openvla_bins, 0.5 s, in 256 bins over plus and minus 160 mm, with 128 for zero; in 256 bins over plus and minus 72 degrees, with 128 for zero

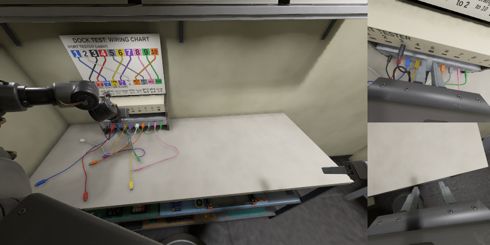R 504 157 432, -2 36 93, 100 -4 4, 50. L -325 -37 712, -6 5 100, 100 -6 7, 14. Base. Camera 655, 0 -73 -69

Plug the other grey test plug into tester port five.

128 128 128 128 128 128 116 127 122 133 128 128 128 18 128 128 128
